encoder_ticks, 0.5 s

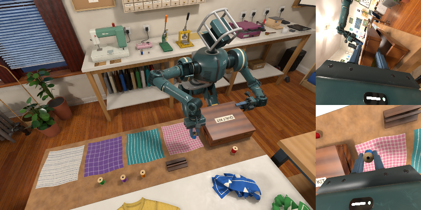R joints 121 56 -123 95 -81 72 36, 521 -326 117, 21 0 -98, -1 -100 -1, 27. L joints 14 39 -25 113 123 -57 -153, 374 55 96, -1 -100 0, -16 0 -99, 40. Torso joints 243. Base. Camera 977 -615 864, -71 13 -69, 24 97 -6
3421,2682,654,3133,1128,2867,2456,27,2206,2496,1763,3335,3449,1399,309,40,243,0,0,2048

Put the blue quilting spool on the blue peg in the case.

3421,2681,653,3132,1130,2868,2455,22,2241,2507,1753,3346,3454,1413,405,40,243,0,0,2048
